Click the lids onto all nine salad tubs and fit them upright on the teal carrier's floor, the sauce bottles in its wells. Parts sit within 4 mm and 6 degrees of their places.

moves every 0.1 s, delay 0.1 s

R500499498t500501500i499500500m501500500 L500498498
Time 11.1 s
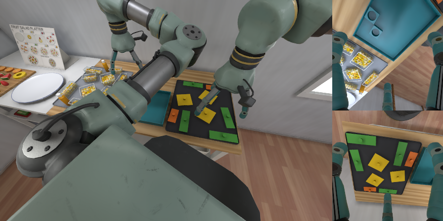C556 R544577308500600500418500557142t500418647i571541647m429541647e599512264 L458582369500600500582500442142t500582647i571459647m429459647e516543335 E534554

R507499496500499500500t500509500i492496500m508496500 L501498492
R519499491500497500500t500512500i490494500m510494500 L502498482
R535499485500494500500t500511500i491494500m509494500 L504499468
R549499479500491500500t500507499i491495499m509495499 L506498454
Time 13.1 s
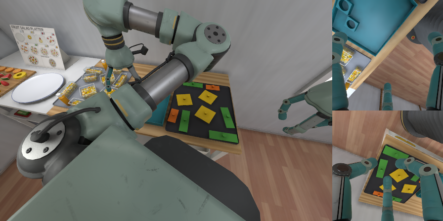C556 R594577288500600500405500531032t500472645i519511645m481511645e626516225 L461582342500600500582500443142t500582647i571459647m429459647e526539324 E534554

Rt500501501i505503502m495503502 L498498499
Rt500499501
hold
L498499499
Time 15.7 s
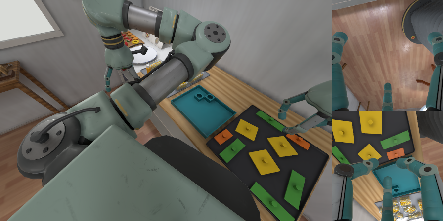C556 R594577288500600500405500531037t500473647i523513647m477513647e626515225 L461581341500600500582500442142t500582647i571459647m429459647e526539324 E534554

B502495558
B502496550
B501496541
B501497532
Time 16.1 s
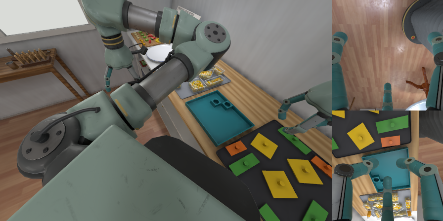C556 R594577288500600500405500531037t500473647i523513647m477513647e626515227 L461581341500600500582500442142t500582647i571459647m429459647e525539324 E534554

B501498523
B501499513
hold
hold
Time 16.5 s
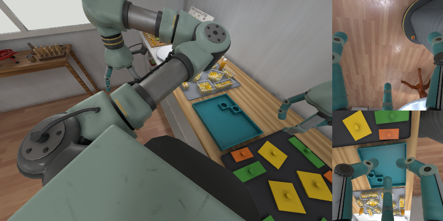C556 R594577288500600500405500531037t500473647i523513647m477513647e626515225 L461581341500600500582500442142t500582647i571459647m429459647e526539324 E534554

R499499499
hold
hold
E499500
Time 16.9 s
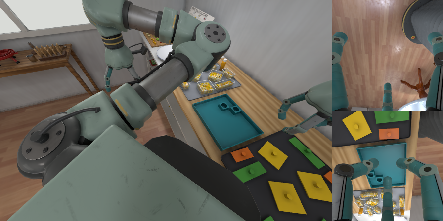C556 R594577288500600500405500531037t500473647i523513647m477513647e626515225 L461581342500600500582500443142t500582647i571459647m429459647e526539324 E534554

E486500
E460500
E427500
E394500
E369500
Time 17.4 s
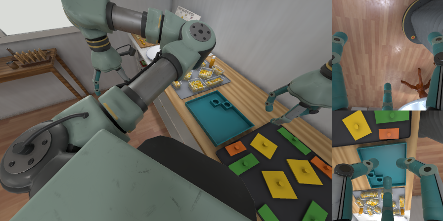C556 R586577300500600500402500518037t500473647i523513647m477513647e626515242 L447581336500600500589500454142t500582647i571459647m429459647e514539326 E527554

E354500
E352500
E363501
E386501
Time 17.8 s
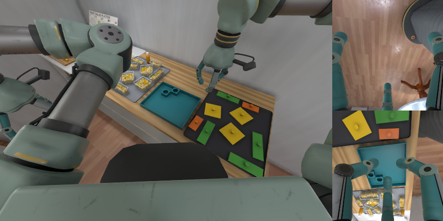C556 R526577338500600500411500454037t500473647i523513647m477513647e593515317 L394581282500600500598500517142t500582647i571459647m429459647e452539315 E489554

E419500
hold
hold
hold
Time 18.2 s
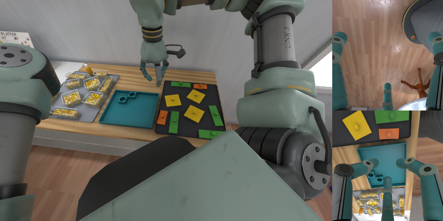C556 R489577341500600500431500428037t500473647i523513647m477513647e560515342 L383581245500600500587500549142t500582647i571459647m429459647e428539295 E470554

hold
hold
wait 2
R509502507500498500500
R520507517500496500500
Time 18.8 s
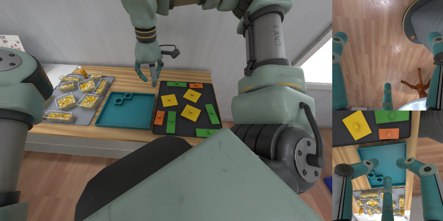C556 R487577341500600500433500426037t500473647i523513647m477513647e558516344 L383581242500600500586500551142t500582647i571459647m429459647e426539293 E469554

R532516529500493500500
R540523537500491500500
R544528541500490500500
R545530541500490500500
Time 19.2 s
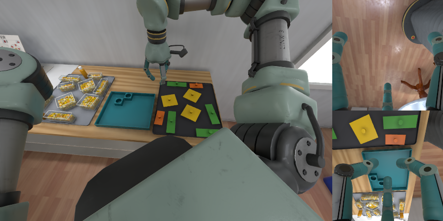C556 R498583351500600500439500420037t500473647i523513647m477513647e570522343 L383581242500600500586500551142t500582647i571459647m429459647e426539293 E469554

R545531540501490500500
R545532540501490500500
R545532540501490500500
R544533540501490499500
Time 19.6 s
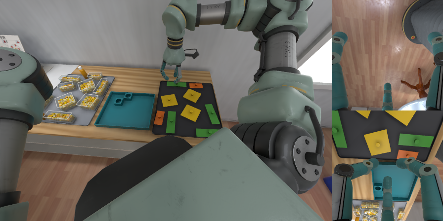C556 R512593364499600500448499414037t500473647i523513647m477513647e579528342 L383581242500600500586500551142t500582647i571459647m429459647e426539293 E469554

R543533540501490499500e516517497
R543533540501490499500e510516499
R543533540500490500500e509517499
R543534539501490500500e505518501
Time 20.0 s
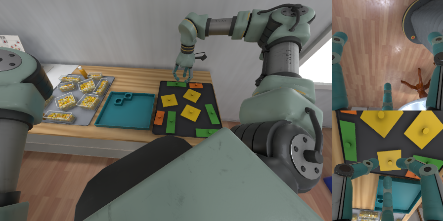C556 R527606378500600500459500409037t500473647i523513647m477513647e586535341 L383581242500600500586500551142t500582647i571459647m429459647e426539293 E469554

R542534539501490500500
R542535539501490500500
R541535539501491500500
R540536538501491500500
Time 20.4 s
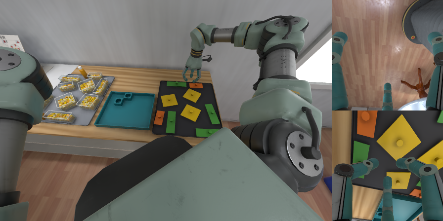C556 R542618393500600499471499404037t500473647i523513647m477513647e588541341 L383581242500600500586500551142t500582647i571459647m429459647e426539293 E469554

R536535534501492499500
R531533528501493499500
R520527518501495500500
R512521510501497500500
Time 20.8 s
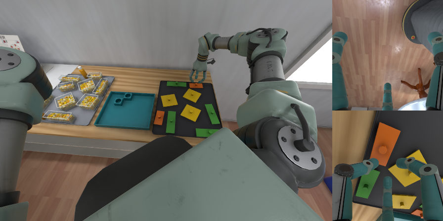C556 R556631405500600499480499402037t500473647i523513647m477513647e583549344 L383581242500600500586500551142t500582647i571459647m429459647e425539293 E469554

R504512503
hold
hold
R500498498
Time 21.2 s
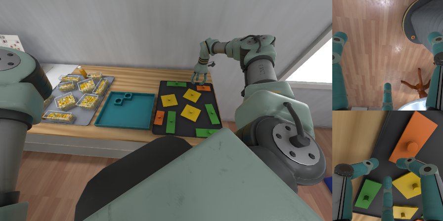C556 R559637408500600500483500401037t500473647i523513647m477513647e581553345 L383581242500600500586500551142t500582647i571459647m429459647e425539293 E469554

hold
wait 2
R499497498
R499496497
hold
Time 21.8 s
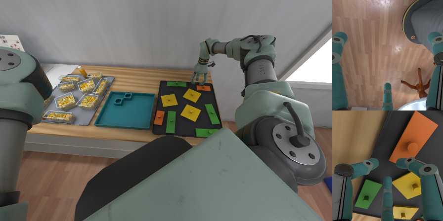C556 R559637408500600500483500401037t500473647i523513647m477513647e581553345 L383581242500600500586500551142t500582647i571459647m429459647e426539293 E469554

hold
hold
R508498493
R517498488
R526498484
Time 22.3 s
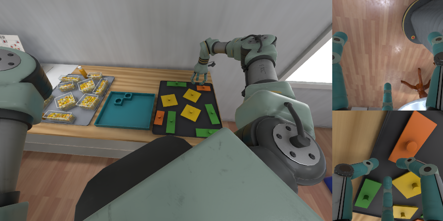C556 R559637407500600500483500401037t500473647i523513647m477513647e582553345 L383581242500600500586500551142t500582647i571459647m429459647e426539293 E469554

R529498483
R525498485
R519498488
R510499492
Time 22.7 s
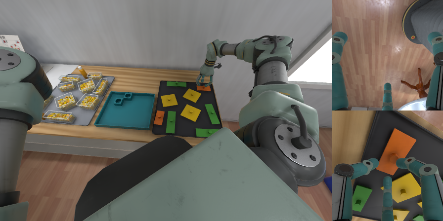C556 R569637402500600500483500402037t500473647i523513647m477513647e592552339 L383581242500600500586500551142t500582647i571459647m429459647e425539293 E469554

hold
hold
hold
hold
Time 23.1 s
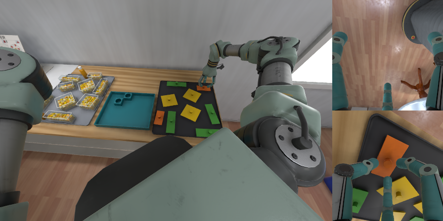C556 R571637401500600500483500401037t500473647i523513647m477513647e593552338 L383581242500600500586500551142t500582647i571459647m429459647e425539293 E469554

R500505499t500504500i496498500m504498500
R500511499t500505500i495497500m505497500
R500515499t500505500i495497500
R500513499t500505500i495497500m505497500
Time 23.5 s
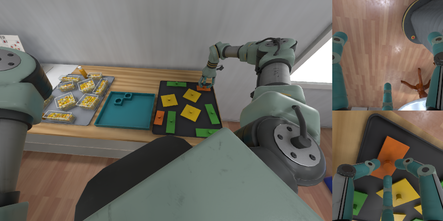C556 R571640401500600500483500402028t500478647i519511647m481511647e592554339 L383581242500600500586500551142t500582647i571459647m429459647e425539293 E469554

Rt500505500i495497500m505497500
R499502498t500505500i495497500m505497500
Rt500505500i495497500m505497500
Rt500505500i495497500m505497500
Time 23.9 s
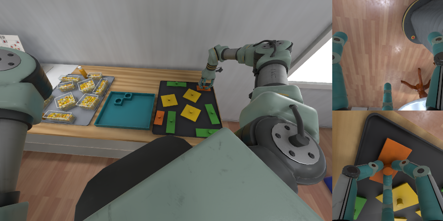C556 R571643401500600500483500402016t500484647i514508647m486508647e592555339 L383581242500600500586500551142t500582647i571459647m429459647e425539293 E469554

Rt500503500i494497500m505497500
Rt500505497i493496496m507496496
Rt500513493i483491489m517491489
Rt500520488i475486481m525486481
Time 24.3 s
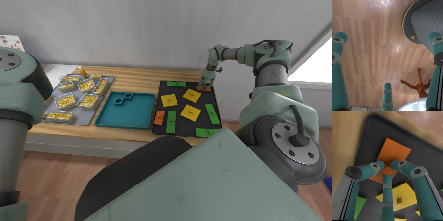C556 R571643401500600500483500402012t500485646i512506647m488506647e592555339 L383581242500600500586500551142t500582647i571459647m429459647e426539293 E469554

Rt500521488i474486481m525486481
R500496498
R499487499i475486482
R497475500
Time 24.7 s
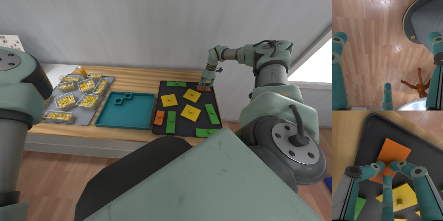C556 R571642401500600500483500401010t500486646i511506646m489506646e592555339 L383581242500600500586500551142t500582647i571459647m429459647e426539293 E469554

R487466503500499500500
R476463506500498500500
R467466509500497500500
R465472511
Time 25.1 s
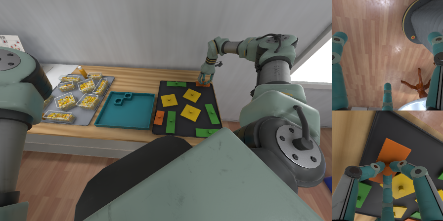C556 R565631403500600500485500401010t500486646i511506646m489506646e590550341 L383581242500600500586500551142t500582647i571459647m429459647e425539293 E469554

R470480509500498500500
R478487506
R488492502
hold
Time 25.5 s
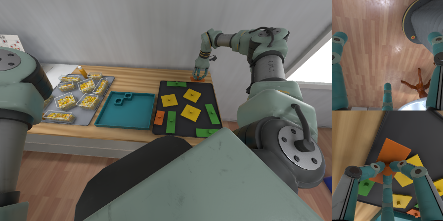C556 R556626406500600500486499401010t500486646i511506646m489506646e584547343 L383581242500600500586500551142t500582647i571459647m429459647e426539293 E469554

hold
hold
R499498499
hold
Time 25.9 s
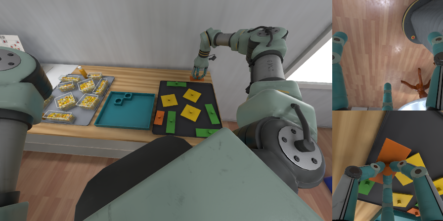C556 R556625407500600500486500401010t500486646i511506646m489506646e583547344 L383581242500600500586500551142t500582647i571459647m429459647e425539293 E469554

hold
hold
B502503500
B505507500
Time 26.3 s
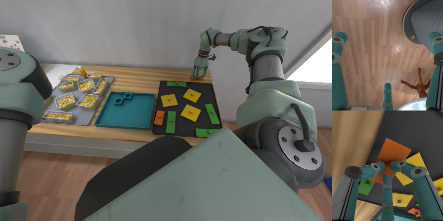C556 R556625407499600500486500401010t500486646i511506646m489506646e583547344 L383581242500600500586500551142t500582647i571459647m429459647e425539293 E469554

B510513500
B514518500
B518524500
B521529500
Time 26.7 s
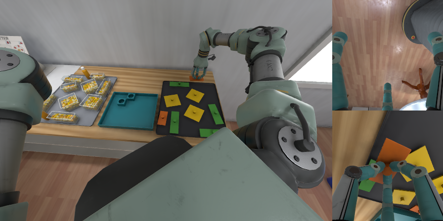C556 R555625407499600500486500401010t500486646i511506646m489506646e583547344 L382581242500600500586500551142t500582647i571459647m429459647e425539293 E469554

B524534500
B528538500
B531542500
B534546500
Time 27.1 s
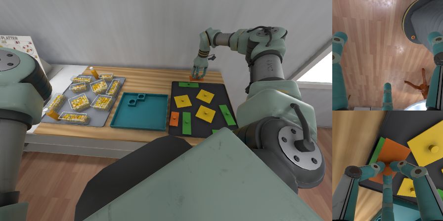C556 R555625407500600500486500401010t500486646i511506646m489506646e585547344 L382581242500600500586500551142t500582647i571459647m429459647e427539293 E469554

B536549501
R499498498 B538552501
B540555500
B542557500
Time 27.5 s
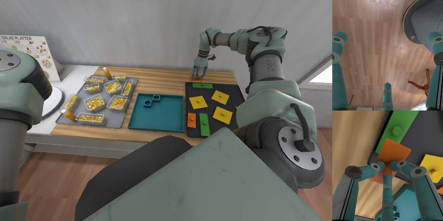C556 R555625407500600500486499401010t500486646i511506646m489506646e583547344 L382581242500600500586500551142t500582647i571459647m429459647e425539293 E469554

B543559500
B544560500
B545561500
B545561500
